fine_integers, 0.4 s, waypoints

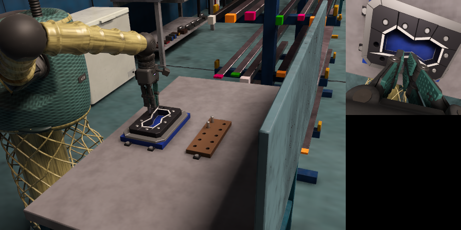R 560 -106 110, 1 0 -100, -16 -99 0, 10. Base. Camera 1035 -1237 687, -29 84 -47, 95 29 -8
55978,-10560,10961,31293,-2442,94,1027,0,0,0

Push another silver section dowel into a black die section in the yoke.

55881,-10487,10642,31310,-2445,41,0,-9,1,-2
